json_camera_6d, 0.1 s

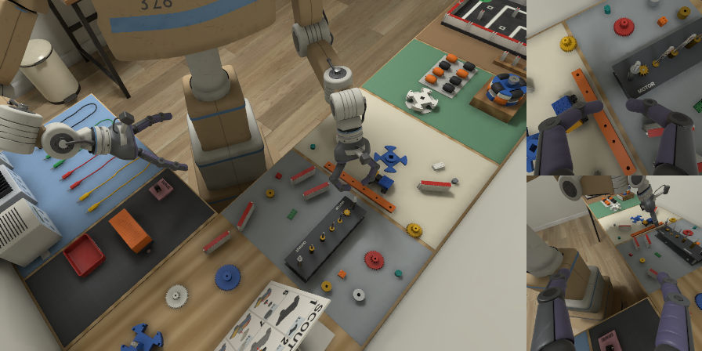R -214 -82 804, 79 -6 60, 35 86 -37, 126, tips 0 -74 146, 0 74 147. L 249 33 897, 23 85 48, -95 31 -9, 30, tips 0 24 131, 0 -22 131. Base. Camera 865, -8 -52 -85
{"right": {"position": [-0.214, -0.082, 0.804], "rotation": [0.499, -0.505, -0.704, 0.345, 0.861, -0.372], "gripper": 0.126, "thumb": [0.000, -0.074, 0.146], "index": [0.000, 0.074, 0.147]}, "left": {"position": [0.249, 0.033, 0.897], "rotation": [0.220, 0.434, -0.874, -0.947, 0.308, -0.086], "gripper": 0.030, "thumb": [0.000, 0.024, 0.131], "index": [0.000, -0.022, 0.131]}, "base": [0.000, 0.000, 0.000]}

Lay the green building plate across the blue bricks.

{"right": {"position": [-0.214, -0.082, 0.804], "rotation": [0.499, -0.504, -0.705, 0.345, 0.862, -0.372], "gripper": 0.126, "thumb": [0.000, -0.074, 0.146], "index": [0.000, 0.074, 0.147]}, "left": {"position": [0.195, 0.049, 0.894], "rotation": [-0.006, 0.479, -0.878, -0.996, 0.073, 0.047], "gripper": 0.029, "thumb": [0.000, 0.023, 0.130], "index": [0.000, -0.023, 0.131]}, "base": [0.000, 0.000, 0.000]}
